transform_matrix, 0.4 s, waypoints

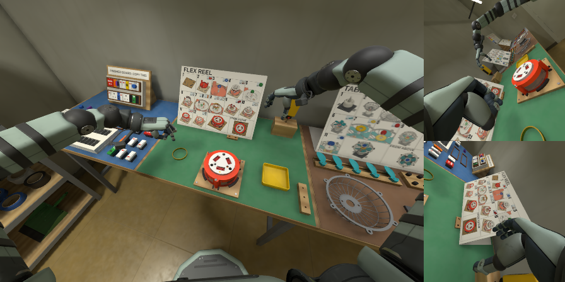R 575 -271 209, 8 4 -100, 88 46 9, 68, tips 13 -1 104, 18 80 105, 3 80 105, -11 80 102. L 512 120 146, 7 -42 -91, -14 89 -42, 0, tips 17 -37 67, 15 -40 104, 5 -37 62, -9 -34 55. Base. Camera 135 -4 520, 69 -4 -72, -6 -100 0
right matrix: -0.463 0.882 0.080 0.575 0.886 0.462 0.039 -0.271 -0.003 0.089 -0.996 0.209; gripper: 0.068; thumb: 0.013 -0.001 0.104; index: 0.018 0.080 0.105; middle: 0.003 0.080 0.105; ring: -0.011 0.080 0.102
left matrix: -0.987 -0.144 0.069 0.512 -0.160 0.894 -0.418 0.120 -0.002 -0.424 -0.906 0.146; gripper: 0.000; thumb: 0.017 -0.037 0.067; index: 0.015 -0.040 0.104; middle: 0.005 -0.037 0.062; ring: -0.009 -0.034 0.055
base: 0.000 0.000 0.000

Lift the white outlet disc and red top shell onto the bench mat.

right matrix: -0.697 0.714 0.071 0.528 0.717 0.694 0.064 -0.209 -0.004 0.096 -0.995 0.179; middle: 0.003 0.081 0.105
left matrix: -0.988 -0.141 0.064 0.511 -0.155 0.889 -0.430 0.120 0.004 -0.435 -0.900 0.146; index: 0.014 -0.041 0.105; middle: 0.005 -0.036 0.063
base: 0.000 0.000 0.001
